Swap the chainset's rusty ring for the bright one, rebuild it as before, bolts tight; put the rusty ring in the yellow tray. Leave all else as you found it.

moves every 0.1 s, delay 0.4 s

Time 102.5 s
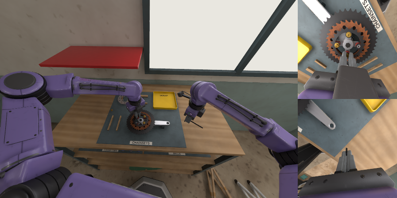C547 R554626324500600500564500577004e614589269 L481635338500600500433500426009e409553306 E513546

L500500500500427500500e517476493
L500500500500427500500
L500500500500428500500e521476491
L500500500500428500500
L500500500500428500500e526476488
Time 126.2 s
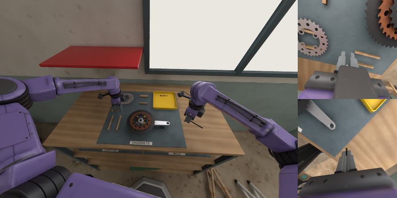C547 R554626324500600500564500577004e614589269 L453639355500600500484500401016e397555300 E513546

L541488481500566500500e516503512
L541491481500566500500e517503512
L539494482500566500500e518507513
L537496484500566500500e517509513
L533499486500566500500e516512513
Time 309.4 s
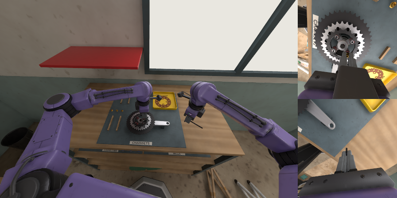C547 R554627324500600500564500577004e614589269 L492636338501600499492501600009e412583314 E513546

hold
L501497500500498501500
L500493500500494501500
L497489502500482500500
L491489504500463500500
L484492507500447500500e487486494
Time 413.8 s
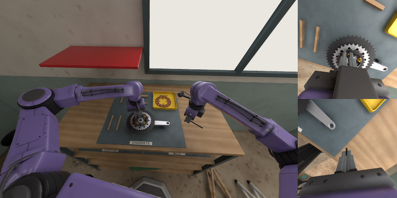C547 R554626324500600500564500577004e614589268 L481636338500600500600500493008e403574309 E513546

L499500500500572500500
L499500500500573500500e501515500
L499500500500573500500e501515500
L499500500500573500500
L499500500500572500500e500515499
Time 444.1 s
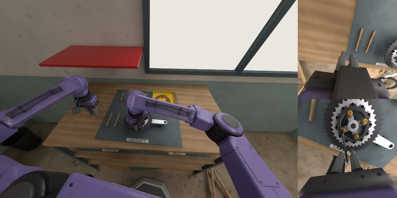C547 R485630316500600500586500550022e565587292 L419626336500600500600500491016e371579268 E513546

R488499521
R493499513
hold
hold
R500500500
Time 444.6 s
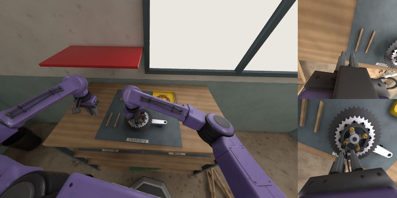C547 R479630326498600503586500550022e556588292 L419626336500600500600500491016e371579268 E513546

R500500500500500501478
hold
R500500500500500500500
hold
hold
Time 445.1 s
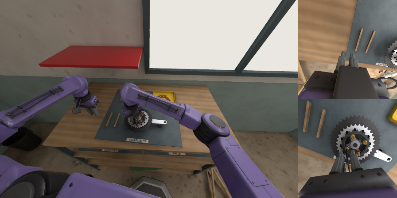C547 R478630329498600504586500550022e555588292 L419626336500600500600500491016e371579268 E513546

hold
R501500501498492499500
R501501502497483498500e491505499
R501501503497471498500
R502501503499462499500
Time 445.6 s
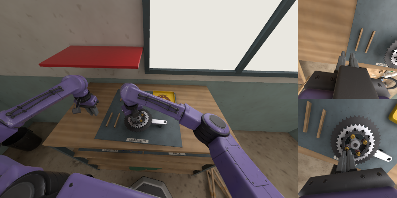C547 R478630329498600504587500550004e555588292 L419626336500600500600500491016e371579268 E513546

R502501504500457500500e497513497
R502501504501455500500e498514497
R501501504501455500500e496514497
R501501505501455500500e495512497
R500501505500455500500e494512496
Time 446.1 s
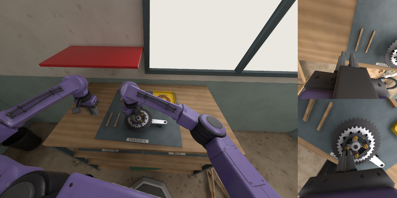C547 R478630329500600500564500577004e552590292 L419626336500600500600500491016e371579268 E513546

R500501505500457501500e495512496
R500501503500470501500
R500501502
R500501501501495500500
hold
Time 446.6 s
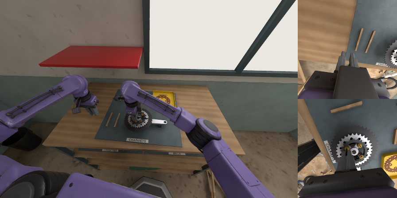C547 R479630331501600500500500600004e549595290 L419626336500600500600500491016e371579268 E513546

hold
R500501501500503500500
R500500500500506500500
R500497500
R500494500
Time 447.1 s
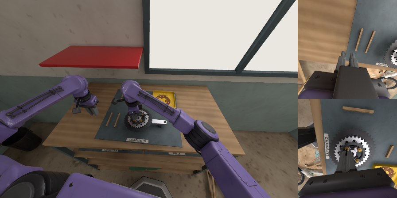C547 R479630332500600500480500598004e549596290 L419626336500600500600500491016e371579268 E513546

R500491501
R501491501500504500500
R503493502500522500500e503492502
R506497505500542500500e507489503
R509498507500557500500e510488503
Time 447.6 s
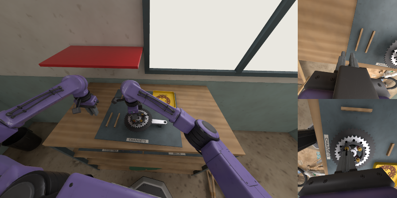C547 R479629331500600500485500599004e549595290 L419626336500600500600500491016e371579268 E513546

R510498509500562501500e511485504
R510498509500563500500e510483503
R510498508500562500500e510482503
R510498508500562500500e510483502
R510499508500563500500e510485501
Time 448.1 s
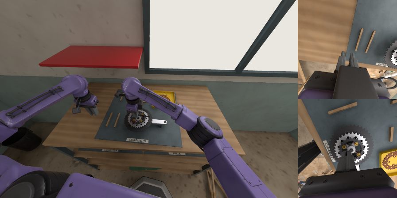C547 R481626333500600500536500593004e552590292 L419626336500600500600500491016e371579268 E513546

R509501508500563500500e507486501
R508503506500562500500e507485501
R506505504500556500500e505488500
R504506503500547500500e506491499
R502505502500530500500
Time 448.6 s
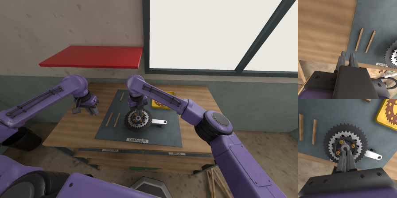C547 R486626337500600500597500523004e556582293 L419626336500600500600500491016e371579268 E513546

hold
R500501500500504500500
hold
hold
hold
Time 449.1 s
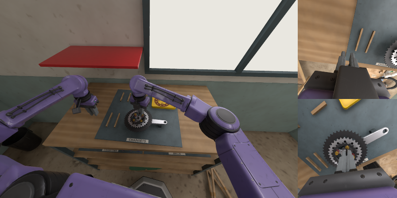C547 R488628339500600500588500453004e557579293 L419626336500600500600500491016e371579268 E513546

hold
R501500500
R502501500
R501502499
R500503499
hold
R500502499
R500504499
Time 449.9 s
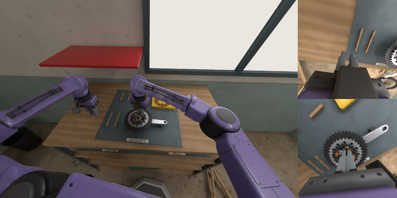C547 R488629339500600500588500452004e558579293 L419626336500600500600500491016e371579268 E513546

R500506500
R501505500500496500500
R502505500499490500500
R502504500499480500500
R503503499499473500500e502510500
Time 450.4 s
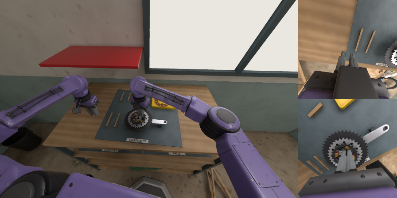C547 R488630339500600501588500452004e558579293 L419626336500600500600500491016e371579268 E513546

R503503499500478500500
hold
R501503500501494500500
hold
hold
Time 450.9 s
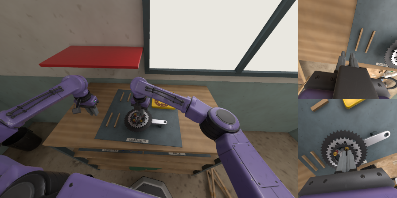C547 R488630339500600500596500473004e559581293 L419626336500600500600500491016e371579268 E513546

hold
R503503500500475500500
R505503500500451500500e503515499
R506503501501434500500e503519499
R507503502501430500500e500522499
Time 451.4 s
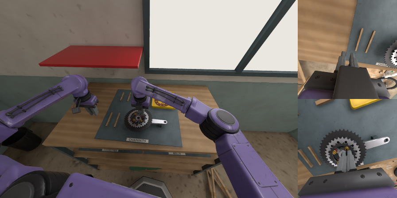C547 R488630339500600500598500480004e559582293 L419625336500600500600500491016e371579268 E513546

R506503503501430500500e500521498
R505503505500430500500e497520497
R504503505500430500500e495518497
R503503506500432500500e493516497
R502503505500443500500e494513497
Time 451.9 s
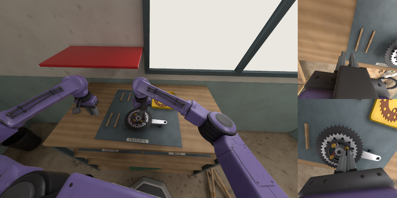C547 R490630339500600500584500554004e559589292 L419626336500600500600500491016e371579268 E513546

R500503504500456500500e490514497
R499502503500465500500e477531490
R499502503500471500500e459548480
R500503502500480500500e461542479
hold
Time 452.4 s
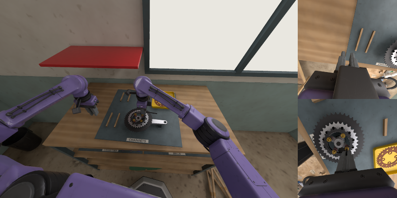C547 R491630341499600500502500600004e556595291 L419626336500600500600500491016e371579268 E513546

hold
hold
hold
hold
R501502500500505500500
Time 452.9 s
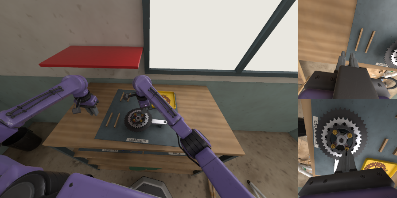C547 R491630342500600500469500595004e545608286 L419626336500600500600500491016e371579268 E513546

R501500500500510500500e509495504
R501497500500509500500
R501493500e510489507
R501490500e507489506
R500490499501505500500e510486507
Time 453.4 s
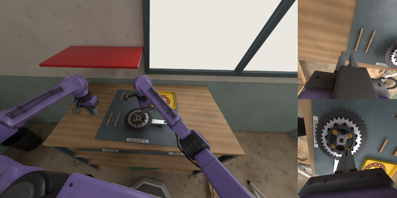C547 R491630342500600500472500596004e546607286 L419626336500600500600500491016e371579268 E513546

R498493496500524500500e519475510
R496496493500547500500e525464513
R495498490499563501500e524465511
R495498488499569501500e517472507
R495497487499570501500e512479504
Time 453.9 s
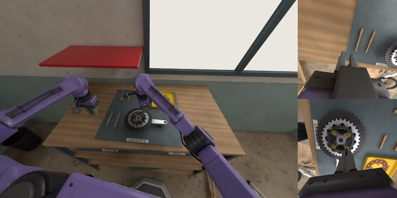C547 R491627342500600501482499598004e550601289 L419626336500600500600500491016e371579268 E513546

R494496486500570500500e508480503
R493497487500570500500e507479502
R493498487500571500500e505477502
R494499488500571501500e505477502
R495500488500570501500e504478501
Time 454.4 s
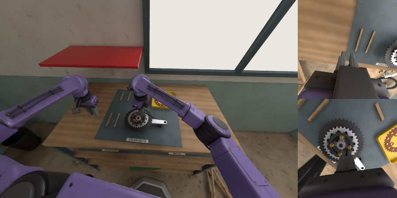C547 R489626337500600500570500571004e558588292 L419626336500600500600500491016e371579268 E513546

R495501489499570501500e503476500
R496503491499569500500e501477499
R497505493499564500500e500481499
R498507495500554500500e500486499
R499506498500535500500
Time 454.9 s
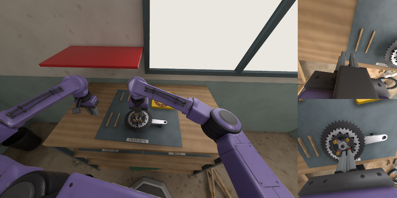C547 R486626331500600501596500471004e561578293 L419626336500600500600500491016e371579268 E513546

R500503499500517500500
hold
R500500500
hold
hold
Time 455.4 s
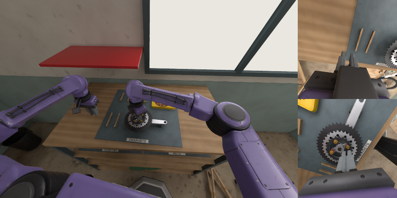C547 R485628329500600500544500410004e560572292 L419626336500600500600500491016e371579268 E513546

hold
R502501499
R503502498
R503503498
R502503499
R501504500
R500504500
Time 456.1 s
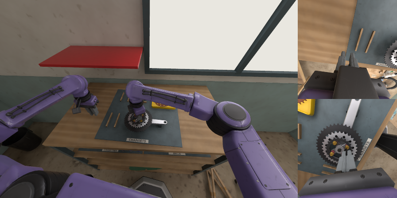C547 R485628329500600500543500410004e561572292 L419626336500600500600500491016e371579268 E513546

R500504499500495500500
R501504499500489500500
R501503498499479500500e504511500
R502501498499473500500
R502501498500478500500
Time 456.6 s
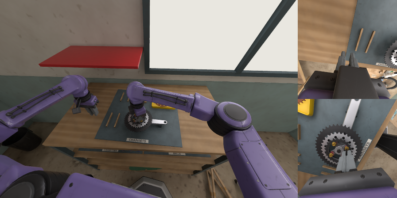C547 R486629329500600501544501410004e562573293 L419626336500600500600500491016e371579268 E513546

hold
R501501499500496500500
hold
hold
R502501498500475500500e500510501
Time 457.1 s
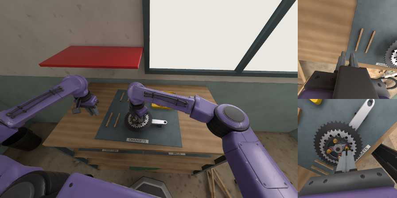C547 R486630328500600501568501426004e563576293 L419626336500600500600500491016e371579268 E513546

R504501497500451500500
R506501497500434500500e505523500
R506501498500430500500e505525499
R507501500500429499500e503527498
R506501501500429499500e499525498
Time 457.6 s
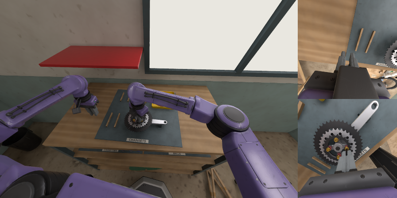C547 R487630328500600500584501446004e563578293 L419626336500600500600500491016e371579268 E513546

R506501502500429500500e497525498
R505501503500433500500e498522497
R504501502500453500500e499517497
R502501501
hold
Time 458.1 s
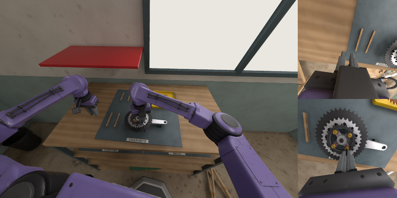C547 R489630328500600500587500549004e564589292 L419626336500600500600500491016e371579268 E513546

hold
hold
R501501500500503500500
R500500499500505500500
R500497499500505500500
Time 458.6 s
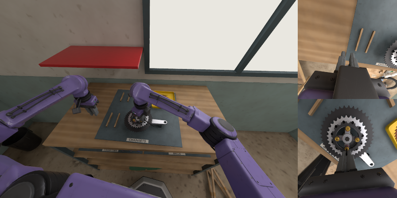C547 R490630328500600501560500580004e563593292 L419626336500600500600500491016e371579268 E513546

R500493499
R501491500
R501491501500499500500
R505497506500493500500
R509502511500488500500
R508508510500489500500
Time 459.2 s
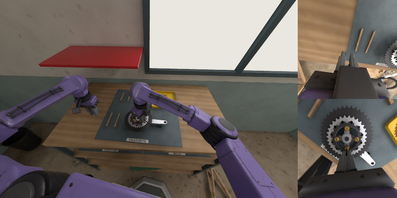C547 R490629328500600501564500577004e564591292 L419626336500600500600500491016e371579268 E513546

R505510506
R501511502e498512498
R500510500
hold
R501503499
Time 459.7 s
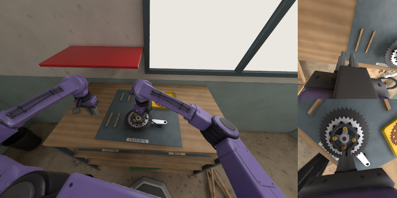C547 R492629331500600500555500584004e564593291 L419626336500600500600500491016e371579268 E513546

hold
R502500499
hold
R502500499
hold
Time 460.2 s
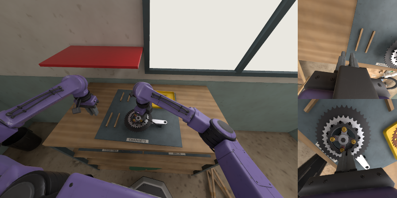C547 R492632331500600501554500584004e564596291 L419626336500600500600500491016e371579268 E513546

R502500499
hold
hold
R501500500
R500500500
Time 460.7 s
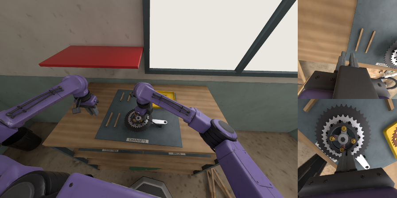C547 R493632331499600501554500584004e565596291 L419626336500600500600500491016e371579268 E513546

hold
hold
hold
R500499500
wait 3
R501500500
R501500499
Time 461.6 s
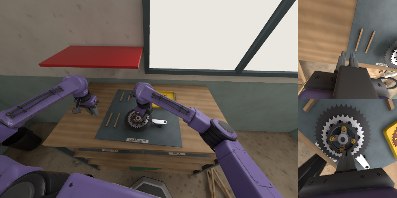C547 R493632331500600501554500584004e564595291 L419626336500600500600500491016e371579268 E513546

R502500499
hold
R503500499
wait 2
R502500499499500499500
hold
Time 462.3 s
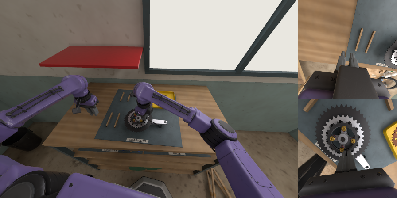C547 R493632331499600501554500584004e565596291 L419626336500600500600500491016e371579268 E513546

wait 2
R501500500
R499500501
R499498501
R498496500
R499493500
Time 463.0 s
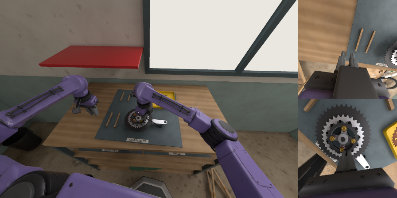C547 R493632331499600500554500584004e565595291 L419626336500600500600500491016e371579268 E513546

R499491500
R500490500
R500491500500504500500
R499494503500524500500e500491501
R498497506500547500500e499485502
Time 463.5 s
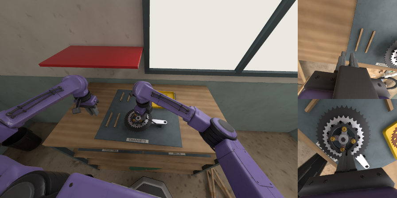C547 R492630331500600500554500584004e564594291 L419626336500600500600500491016e371579268 E513546

R497498508500563500500e499480502
R496498509500569500500e497478502
R496497509500570500500e497477501
R496497509500570500500e495477501
R495497510500570500500e492478500
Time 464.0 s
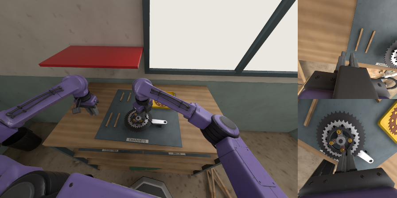C547 R492627333500600500586500551004e563588292 L419626336500600500600500491016e371579268 E513546

R495497510500570500500e492478499
R496498510500570500500e491480499
R496498509500570500500e491479498
R496499509500570500500e489483498
R497499509501571500500e489482498
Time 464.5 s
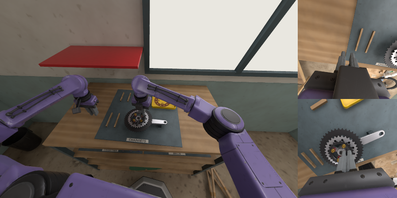C547 R489626337500600500585500448004e560578293 L419626336500600500600500491016e371579268 E513546

R497501507500570500500e491485497
R497502506500569501500e490485498
R498505504500564501500e492488498
R499506503500555500500e493491498
R500505502500535500500
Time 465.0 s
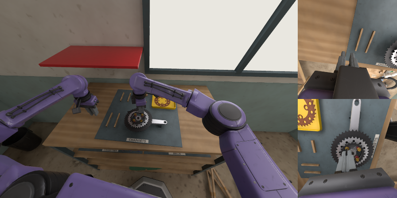C547 R488626341500600500493500400004e556570292 L419626336500600500600500491016e371579268 E513546

R500502501500517500500
hold
hold
hold
hold
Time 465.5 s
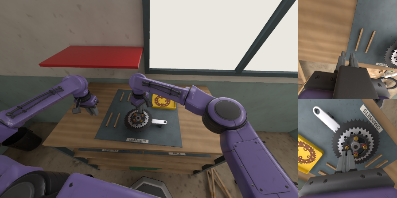C547 R487628343500600500429500429004e553566291 L419626336500600500600500491016e371579268 E513546

hold
R500501500
R500502499
R500504499
R500504500
R501504500
R500504500500499500500
R500503499500495500500
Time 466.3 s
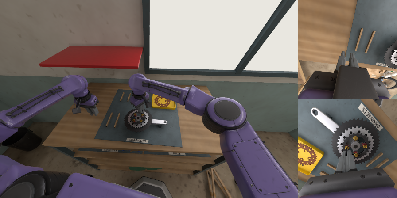C547 R487629343500600500429500430004e553566291 L419626336500600500600500491016e371579268 E513546

R500502499500488500500
R499501497500470500500
R498501496500452500500e505513502
R499501494500439500500e507516503
R499501494500435500500e507519503
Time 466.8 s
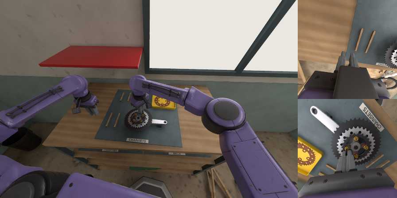C547 R487630343500600500433500426004e553567291 L419626336500600500600500491016e371579268 E513546

R501501494499435500500e507518502
R502501494499435500500e506516502
R503501494500434500500e507515502
R504501495500434500500e508516501
R505501496500434500500e506518502
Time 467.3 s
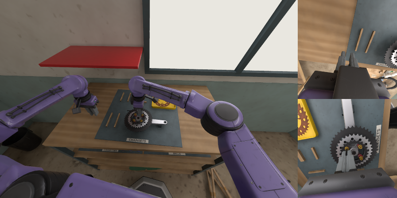C547 R486630341500600501502501400004e555571292 L419626336500600500600500491016e371579268 E513546

R505501496500434499500e506518500
R506501498500434499500e504517500
R506501499500435500500e504517500
R506501500499435500500e502519499
R506501501500435500500e501519499
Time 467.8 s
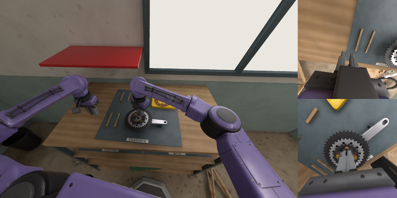C547 R488630339500600501591501458004e558580293 L419626336500600500600500491016e371579268 E513546

R506501502500434500500e499518499
R505501503500438500500e499516498
R503501502500457500500e497512499
R502501501500478499500
hold
